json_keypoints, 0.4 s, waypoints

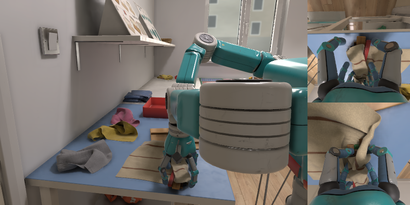R 425 0 20, 1 2 -100, -71 71 1, 44, tips 0 -23 121, 26 0 122, 0 34 124, -37 0 124. L 422 131 34, -1 -7 -100, 71 70 -6, 79, tips 0 46 123, 47 0 123, 0 -46 123, -47 0 123. Base. Camera 398 663 371, 17 -95 -24, -98 -18 0
{"right": {"points": [424.9, -1.9, 139.7, 448.1, -22.4, 19.5, 402.9, 22.6, 20.0], "thumb": [0.0, -23.2, 121.3], "index": [26.3, 0.0, 121.6], "middle": [0.0, 34.0, 123.8], "ring": [-37.3, 0.0, 124.3]}, "left": {"points": [422.7, 140.3, 153.7, 456.9, 166.0, 31.2, 386.4, 96.9, 36.9], "thumb": [0.0, 46.4, 123.2], "index": [46.7, 0.0, 123.3], "middle": [0.0, -46.0, 123.5], "ring": [-47.3, 0.0, 123.1]}, "base": [0.0, 0.0, 0.000]}

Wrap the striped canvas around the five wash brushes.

{"right": {"points": [424.8, -2.0, 133.7, 442.2, -18.4, 13.6, 407.6, 16.1, 13.8], "thumb": [0.0, -23.0, 120.5], "index": [20.9, 0.0, 120.2], "middle": [0.0, 16.8, 119.5], "ring": [-17.6, 0.0, 120.0]}, "left": {"points": [423.4, 158.1, 169.6, 455.3, 171.8, 45.6, 389.0, 107.4, 56.4], "thumb": [0.0, 44.1, 123.2], "index": [44.2, 0.0, 123.3], "middle": [0.0, -43.7, 123.5], "ring": [-44.8, 0.0, 123.1]}, "base": [-0.2, 0.0, 0.000]}
